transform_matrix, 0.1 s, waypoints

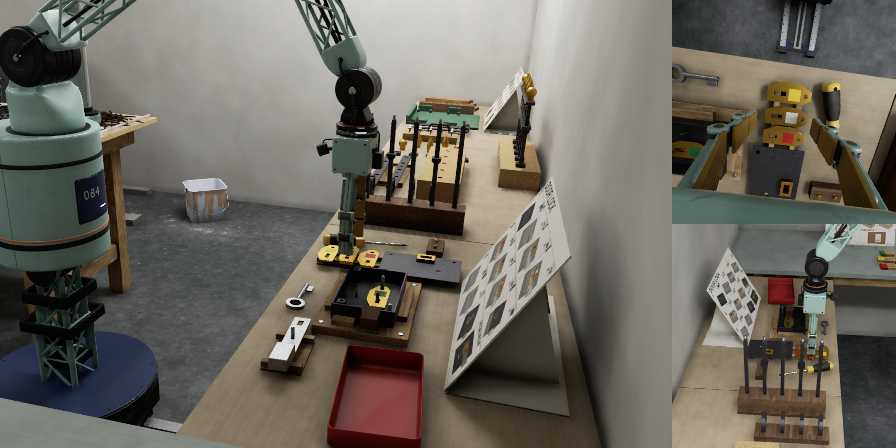R 833 -47 829, 0 0 -100, 0 100 0, 103. Base. Camera 1087 -1349 1362, -20 91 -35, 97 23 4
matrix: -1.000 -0.001 0.005 0.833 -0.001 1.000 -0.003 -0.047 -0.005 -0.003 -1.000 0.829; gripper: 0.103
base: 0.000 0.000 0.000

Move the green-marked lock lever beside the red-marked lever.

matrix: -1.000 0.005 0.000 0.871 0.005 1.000 0.001 -0.121 0.000 0.001 -1.000 0.869
